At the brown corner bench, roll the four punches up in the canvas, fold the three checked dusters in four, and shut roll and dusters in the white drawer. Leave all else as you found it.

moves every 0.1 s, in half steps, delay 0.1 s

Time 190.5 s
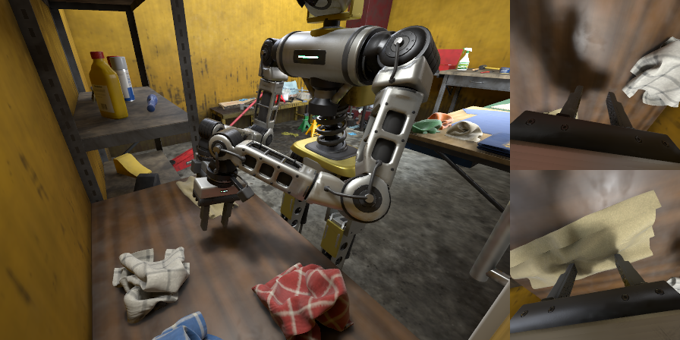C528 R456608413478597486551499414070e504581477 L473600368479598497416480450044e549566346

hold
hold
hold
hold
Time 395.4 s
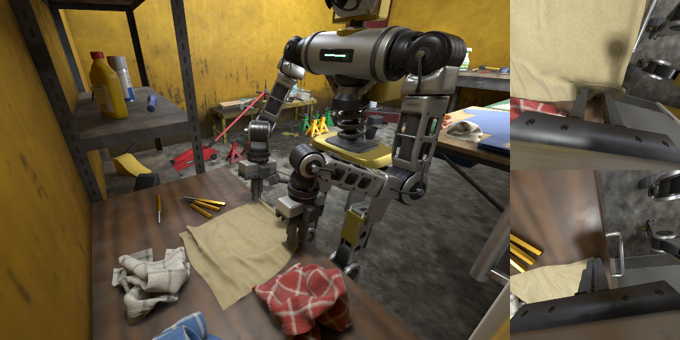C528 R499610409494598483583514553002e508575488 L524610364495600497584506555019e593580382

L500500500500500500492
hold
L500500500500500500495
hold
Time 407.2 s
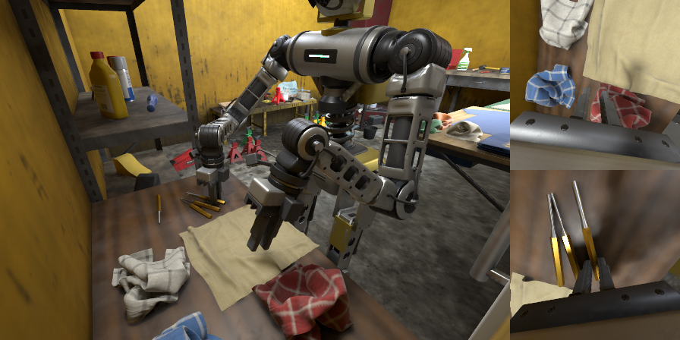C528 R467611410497600498541503591013e478564482 L500585334463591483576540551020e575576362

R514466481493508507500 L504486444491498495500
R528474466492516505500 L503486438490498496500
R545482446492522502500 L500488439492498498500
R556488429490524501500 L498490445494498499500
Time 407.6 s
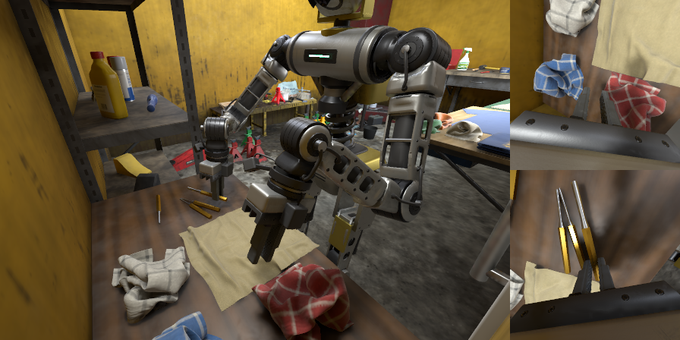C528 R471605406493600494546509589013e479564480 L500582323466591477577541550020e574574357

R561494420490526501500 L499492452494498499500
R563496417490526501500 L498494461494500499500
R564500419496526500500 L497498470494500499500
R560502424501526498500 L499500476495498497500
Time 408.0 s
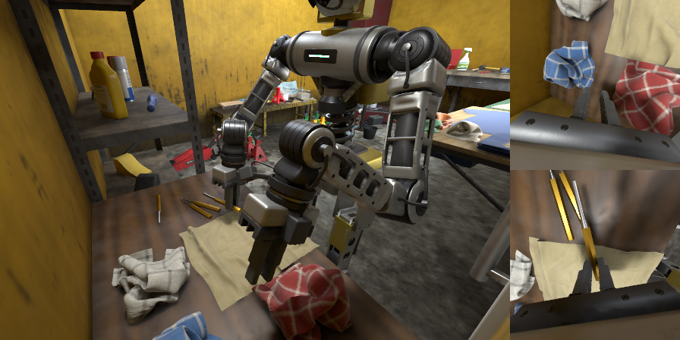C528 R484603389491599488562515577013e486567465 L500581313468591473577542548020e572571352

R560504424503526495500 L498500480497498498500
R558506425503526495500 L498500485
R551510433505524496500 L498500485498500499500
R543516445505522496500 L497500486497500498500
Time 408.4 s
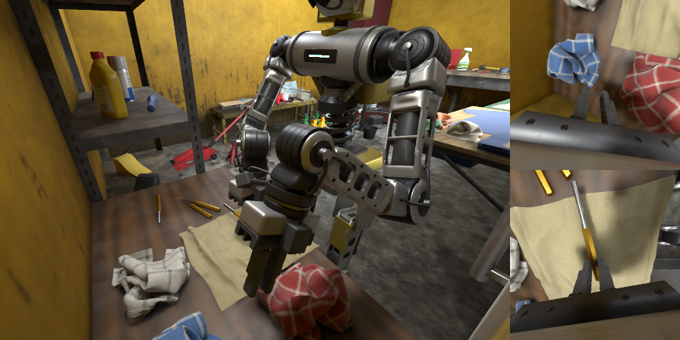C528 R498604370492599493578511562013e499563443 L500581308469590470577542548020e571570350

R530526462504514493500e521476459 L496498488
R514532481505506491500e507482474 L498500492
R504522493504502493500e503492488 L498500496
hold
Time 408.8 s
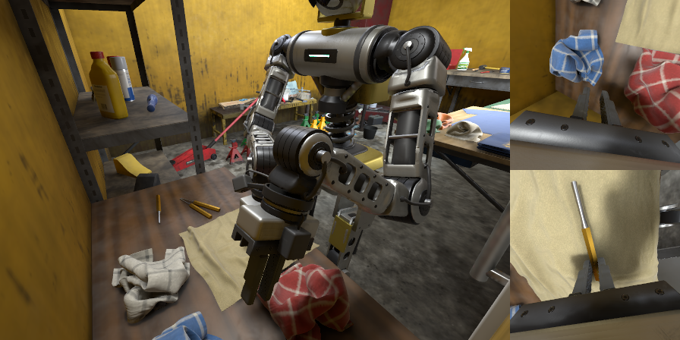C528 R504611363496600499584504555013e503560436 L499581305470590469577542547020e571569349

R500500500
hold
R498500499500500500510
R498500499498500499504
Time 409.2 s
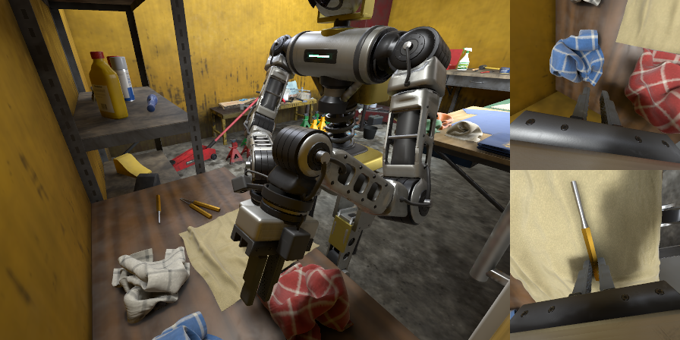C528 R504611363497600499584503555015e503560436 L499580305470590468577542547020e571569349

R497496498
R496478502497500505505e484498507
R493460507494498510500e470496514
R486464519494492510500e465502526
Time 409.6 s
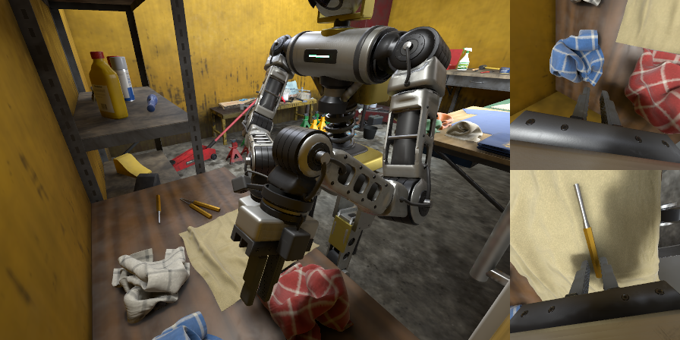C528 R503607363494600496583507555022e501559436 L499580305470590469577542547020e571569349

R474478531495484509500
R456488548496480507500
R442492563497478505500
R434496572497476505500
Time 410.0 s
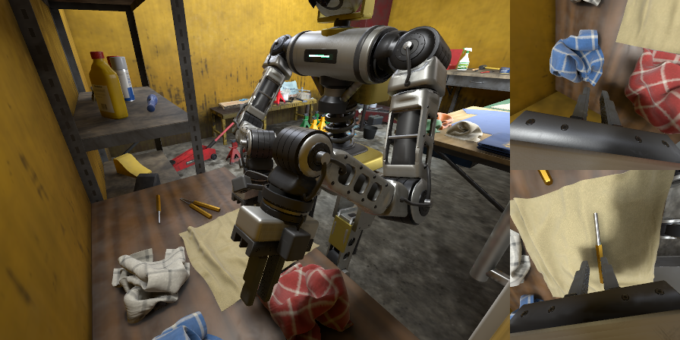C528 R496602372489599491576514564022e493561445 L499580305470590469577542547020e571569349

R434498572498476503500
R440502567502476501500
R446508561507476500500
R450514559511476497500
